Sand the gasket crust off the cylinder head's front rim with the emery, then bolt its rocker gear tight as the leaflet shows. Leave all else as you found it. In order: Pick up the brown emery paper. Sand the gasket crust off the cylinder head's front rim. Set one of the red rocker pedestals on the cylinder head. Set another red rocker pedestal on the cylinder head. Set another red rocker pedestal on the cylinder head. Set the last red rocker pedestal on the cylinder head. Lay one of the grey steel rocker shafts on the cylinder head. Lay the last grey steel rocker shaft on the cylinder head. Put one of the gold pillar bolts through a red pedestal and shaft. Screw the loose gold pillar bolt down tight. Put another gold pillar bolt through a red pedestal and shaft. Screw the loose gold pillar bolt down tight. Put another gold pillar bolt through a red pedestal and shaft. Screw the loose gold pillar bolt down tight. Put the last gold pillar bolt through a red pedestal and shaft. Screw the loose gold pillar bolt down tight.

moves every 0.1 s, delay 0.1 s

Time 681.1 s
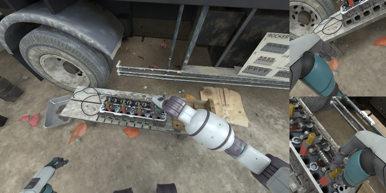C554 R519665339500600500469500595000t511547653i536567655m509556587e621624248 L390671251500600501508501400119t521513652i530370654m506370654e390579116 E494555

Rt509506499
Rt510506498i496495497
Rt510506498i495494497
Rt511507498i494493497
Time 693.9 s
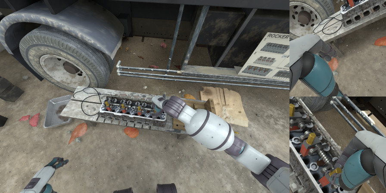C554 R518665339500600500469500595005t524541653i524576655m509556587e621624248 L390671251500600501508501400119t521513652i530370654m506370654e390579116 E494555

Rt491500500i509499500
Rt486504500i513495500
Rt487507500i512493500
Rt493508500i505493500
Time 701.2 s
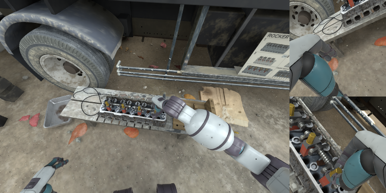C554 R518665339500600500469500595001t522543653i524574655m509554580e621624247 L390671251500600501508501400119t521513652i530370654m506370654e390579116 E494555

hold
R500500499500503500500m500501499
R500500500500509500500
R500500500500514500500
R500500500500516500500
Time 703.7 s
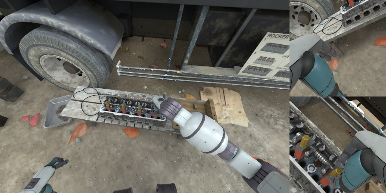C554 R518665340499600500486500599009t521537653i524579655m509555585e614630244 L390671251500600501508501400119t521513652i530370654m506370654e390579116 E494555

Rm500500503
Rm499500503
hold
Rm500500503
R500500500500499500500m500500502
Rm500500502
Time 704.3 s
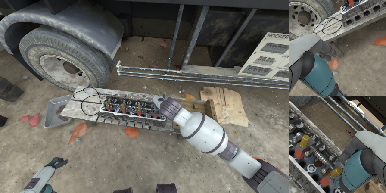C554 R518665340499600500486500599010t521537653i524580655m508554591e614630244 L390671251500600501508501400119t521513652i530370654m506370654e390579116 E494555

R500500500500499500500
R500500500500499500500
hold
hold
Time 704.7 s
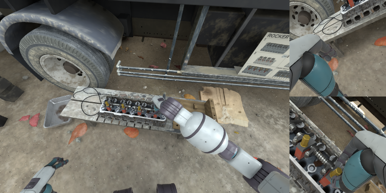C554 R518665340499600500485500599010t521537653i524580655m508554593e615629244 L390671251500600501508501400119t521513652i530370654m506370654e390579116 E494555

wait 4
Rt501503500i500497500
Rt500504500i500496500
Ri500496500
Rt500504500i500496500
Rt500503500i500496500
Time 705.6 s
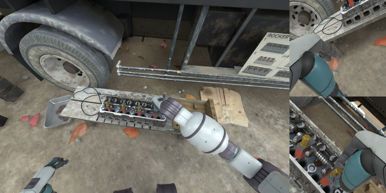C554 R518665340499600500485500599005t521540653i524576655m508554593e615629244 L390671251500600501508501400119t521513652i530370654m506370654e390579116 E494555

Rt500501500i500501500
Rt500502499i500497499m500500499
Rt501506498i501493498m500500496
Rt501509497i502489497
Rm500500496
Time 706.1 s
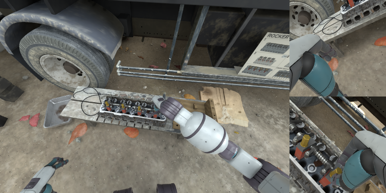C554 R518665340499600500485500599003t521542653i524575655m508555592e615629244 L390671251500600501508501400119t521513652i530370654m506370654e390579116 E494555

Rt501509498m500500496
Rm500500496
Rm500500496
Rm500500496
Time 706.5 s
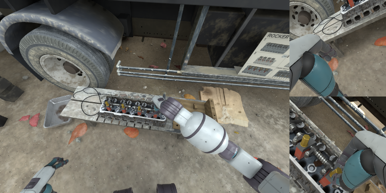C554 R518665340499600500485500599002t521542653i524574655m508555586e615629244 L390671251500600501508501400119t521513652i530370654m506370654e390579116 E494555

hold
Rm500500496
hold
Rm500501497
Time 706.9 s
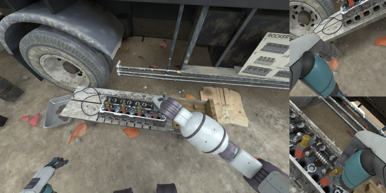C554 R519665340499600500485500599001t521542653i524574655m508555582e615629244 L390671251500600501508501400119t521513652i530370654m506370654e390579116 E494555

hold
hold
R500500500500502500500
R500500500500506500500
R500500500500509500500
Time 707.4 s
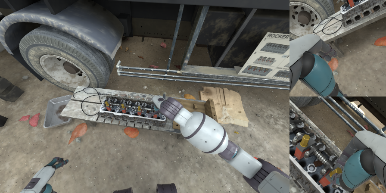C554 R519665340499600500486500599002t521542653i524574655m509556579e614630244 L390671251500600501508501400119t521513652i530370654m506370654e390579116 E494555

R500500500500510500500
R500500500500510500500
R500500500500511499500
R500500500500511499500
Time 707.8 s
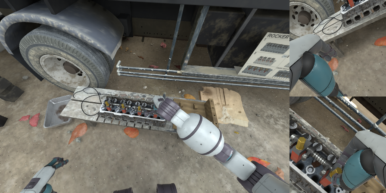C554 R518665340498600500499500600002t520543653i524574655m509556579e609633242 L390671251500600501508501400119t521513652i530370654m506370654e390579116 E494555

R500500500500510499500
R500500499500510500500
R500500500500496500500t505509497m500500499
hold
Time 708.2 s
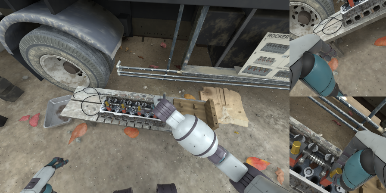C554 R518665340499600500514500599002t519542653i525574655m509556579e603637241 L390671251500600501508501400119t521513652i530370654m506370654e390579116 E494555

R501500500500496500500
hold
hold
Rt502505499i500496499
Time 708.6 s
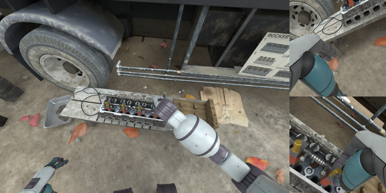C554 R518665340499600500507500600002t520542652i525574655m509556578e605635241 L390671251500600501508501400119t521513652i530370654m506370654e389579116 E494555

Rt501500500i500499500
Rt500499500i500501500
hold
Rt500499500i500501500
Rt500499500i500501500
Rt501497500i500503500
hold
Rt500499500
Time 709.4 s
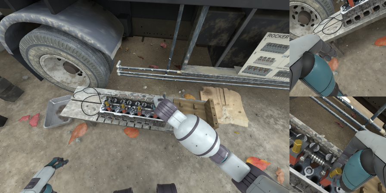C554 R519665340499600500507500600006t520540653i525577655m509556578e605635241 L390671251500600501508501400119t521513652i530370654m506370654e390579116 E494555

Rt500499500i499501500m500499506
Ri499501500m500500507
Rt501499501m500500507
Rm500500504
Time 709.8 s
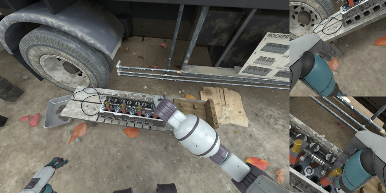C554 R519665340499600500507500600008t520538653i524579655m509555583e605635241 L390671251500600501508501400119t521513652i530370654m506370654e390579116 E494555

Rm500500503
Rm500500503
Rm500500503
Rt500497500i499503500m500500503
Rt500496500i499504500m500500503
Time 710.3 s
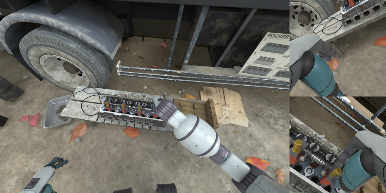C554 R518665340499600500507500600010t521537654i524579655m509555589e605635241 L390671251500600501508501400119t521513652i530370654m506370654e390579116 E494555

hold
Rm500500502
Rm500499502
hold
R500497500
R500491500500499500500
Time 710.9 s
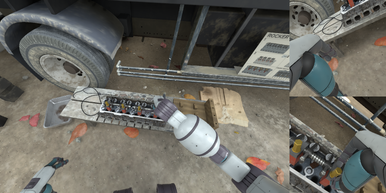C554 R518665340499600500507500600015t521533654i523583655m509554593e605635241 L390671251500600501508501400119t521513652i530370654m506370654e390579116 E494555

R500490500500495500500
R500494501500488500500
R500498501500484500500e523485509
R500499501500483500500
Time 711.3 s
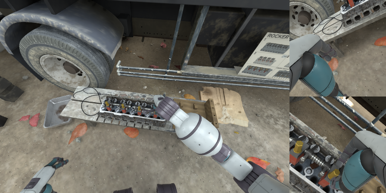C554 R519662340499600500499500600015t521533654i523583655m509554593e608634243 L390671251500600501508501400119t521513652i530370654m506370654e390579116 E494555

R500499500500482500500
R500499500500482500500
R501499501500482500500
R500499501500482501500
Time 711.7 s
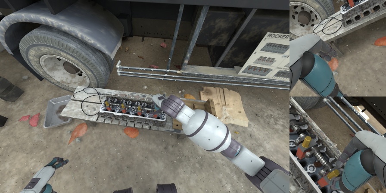C554 R519662340500600500474500597015t521533654i523583655m509554593e617627247 L390671251500600501508501400119t521513652i530370654m506370654e390579116 E494555

R500499501500482501500
R500499501500483501500
R501500501499484500500
R500500500499485500500
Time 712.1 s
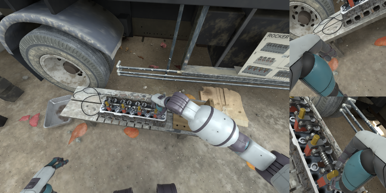C554 R519662340501600501451500587015t521533654i523583655m509554593e625620251 L390671251500600501508501400119t521513652i530370654m506370654e390579116 E494555

R500499500500489501500
hold
hold
hold
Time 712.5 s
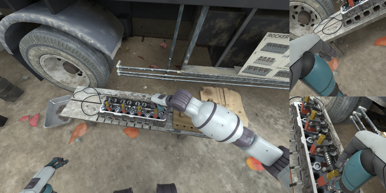C554 R519662340500600501438500578015t521533654i523583655m509554593e629616253 L390671251500600501508501400119t521513652i530370654m506370654e390579116 E494555

hold
hold
R500501500500503500500t500502500i500498500
R500502500500506500500t501507499i501494499m500500499e497504498
R500504500500510500500t500503500i500498500m500500499
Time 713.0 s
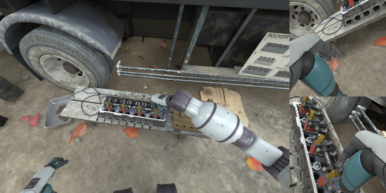C554 R519662340500600500440500580014t521534654i523582655m509554593e628616253 L390671251500600501508501400119t521513652i530370654m506370654e390579116 E494555

R501505500500513500500t500504499i500496499
R501506499500516500500t500499500i500501500m500500501
R500505500500517500500m500500501
R500505500500516499500
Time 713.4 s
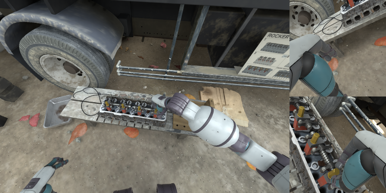C554 R519664340499600500457500590008t521538653i523579654m509554593e625621250 L390671251500600501508501400119t521513652i530370654m506370654e390579116 E494555

R500504500500514499500
R500503499500510499500
R500503499500507500500
hold
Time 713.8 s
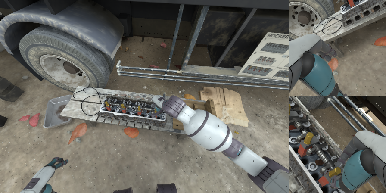C554 R519665340500600499474501597010t521537653i523580655m509554593e618627246 L390671251500600501508501400119t521513652i530370654m506370654e390579116 E494555

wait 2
Rt500501500
Rt500505500i500497500
hold
Ri500496500
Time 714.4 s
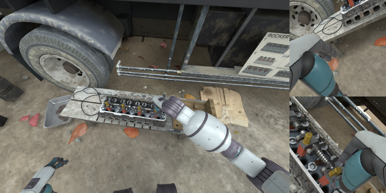C554 R519666340499600499476501597009t522538653i523580655m509554593e617628245 L390671251500600501508501400119t521513652i530370654m506370654e390579116 E494555

Rt500501500i500496500
Rt500499500
Ri501496500
Rt500501500i500499500
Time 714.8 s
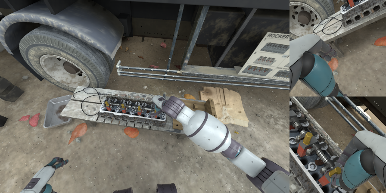C554 R519666340499600499476501597004t521540653i524575655m509554593e617628245 L390671251500600501508501400119t521513652i530370654m506370654e390579116 E494555

Rt501515496i502487496m500500498
Rt503529489i505474489m500499496
Rt505538483i507465482
Rm500500496
Ri504465482m500500496
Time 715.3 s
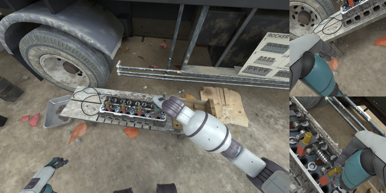C554 R519666340500600499476501597000t521543652i527573654m509553590e617627245 L390671251500600501508501400119t521513652i530370654m506370654e390579116 E494555

Rm500500496
R500499500i506466483m500500496
Rt507536484m500500496
hold
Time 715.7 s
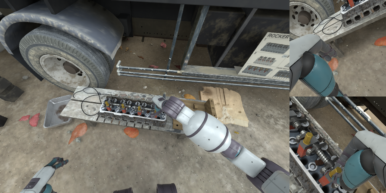C554 R519666340499600499476500597000t520544652i525572654m509554585e617628245 L390671251500600501508501400119t521513652i530370654m506370654e390579116 E494555

Rm500500496
hold
hold
Rm500501498
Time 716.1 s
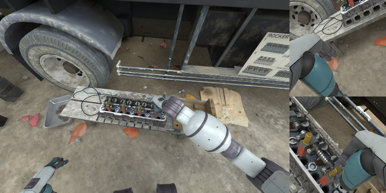C554 R519666340499600499476500597000t520544652i525572654m509554581e617628245 L390671251500600501508501400119t521513652i530370654m506370654e390579116 E494555

hold
R499499500
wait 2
R500499500500514500500
R500499499500527499500t508536484m500501500e466523489
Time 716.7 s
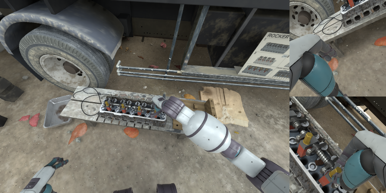C554 R519666340500600499477501597000t520543652i525572654m509555579e617628245 L390671251500600501508501400119t521513652i530370654m506370654e390579116 E494555

R500499499500532499500
R500499499501529499500
R500499499501526499500t512536484
R501499499500523499500e467514498
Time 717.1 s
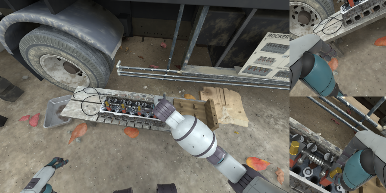C554 R519666340499600500519500598000t516544652i525572654m509556579e602637240 L390671251500600501508501400119t521513652i530370654m506370654e390579116 E494555

R501499499500521498500
R501499498500519498500t514536484
R501499498499518499500
R501499498499518499500
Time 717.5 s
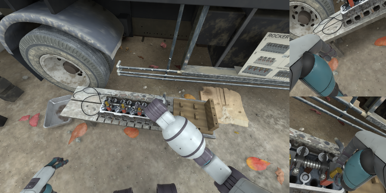C554 R519666339499600500546500589000t516545652i526572654m509556579e589642239 L390671251500600501508501400119t521513652i530370654m506370654e390579116 E494555

R501499498500514499500t515536484i505467484
R501499498500509498500e488502503
R501499498499507499500t517536484
R501499498499507499500
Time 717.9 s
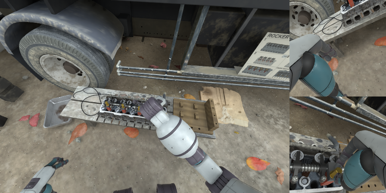C554 R519666340500600500561500580000t516545652i526572654m509556579e581645239 L390671251500600501508501400119t521513652i530370654m506370654e390579116 E494555

R501499498500507499500
R501499498500506499500
R501499498499505500500t518536483
hold
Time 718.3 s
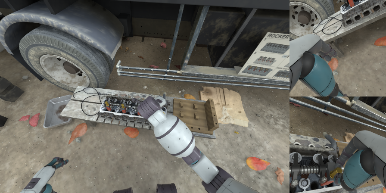C554 R519666340499600500567500574000t516545652i526572654m509556579e577646239 L390671251500600501508501400119t521513652i530370654m506370654e390579116 E494555

hold
R501499498500508499500
R501499497500515499500t519536483
R500499497499519499500e475504503
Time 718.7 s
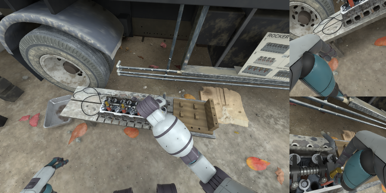C554 R519666340499600500572500569000t516545652i526572654m509556579e575646239 L390671251500600501508501400119t521513652i530370654m506370654e390579116 E494555

R500499498499519499500t520536483
R500499499500496500500
Rt521537482
hold
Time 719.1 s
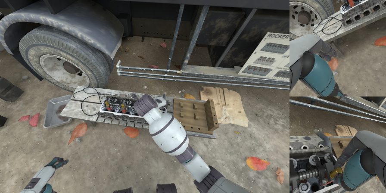C554 R519666339500600501576500564000t517544652i525572654m509556579e570647240 L390671251500600501508501400119t521513652i530370654m506370654e390579116 E494555

R499500501
Rt504535484i507467483
R499500501500500500500
hold
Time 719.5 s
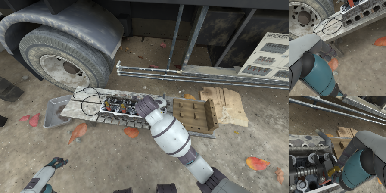C554 R519666339500600500576500565000t522545652i524572654m509556579e572647239 L390671251500600501508501400119t521513652i530370654m506370654e390579117 E494555

hold
R498500501
R500500500500500500500
hold
Rt508532485
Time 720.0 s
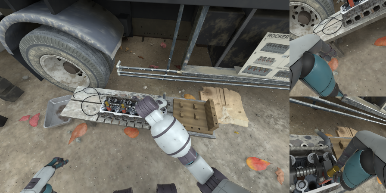C554 R521666338501600500577500564000t517555649i525568652m509556579e572647238 L390671251500600501508501400119t521513652i530370654m506370654e390579116 E494555

Rt509522489i506471485
hold
Rt508519490i506473487
Rt507506496i504486494m500499503
Rt505485502i501506501m500501507
Rt504474504i499518503m500499508
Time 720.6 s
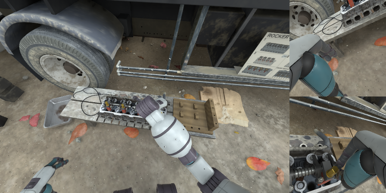C554 R521666338500600500577500564000t517556647i526568653m509555580e572647238 L390671251500600501508501400119t521513652i530370654m506370654e389579116 E494555

Rt504472505i497520503m500500507
Rt504478504i496516502m500500507
Rt501493502i498504501m500499506
Rt500501501i499499500
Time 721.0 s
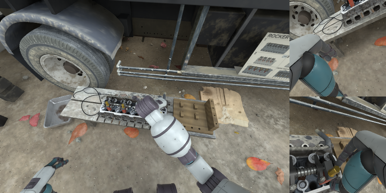C554 R520666338500600500576500564024t521527652i523588656m509555590e572647238 L390671251500600501508501400119t521513652i530370654m506370654e390579116 E494555

Rt500505500i500497499
Ri500498499
hold
Rt500501500
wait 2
R498494503500499500500t500501500
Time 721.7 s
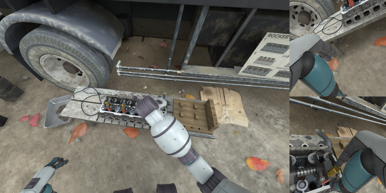C554 R520666338500600500576500564018t521531653i523585655m509554593e572647238 L390671251500600501508501400119t521513652i530370654m506370654e390579116 E494555

R496489505501496501500
R496490504501490501500
R498496501500485500500
R500499501500483500500
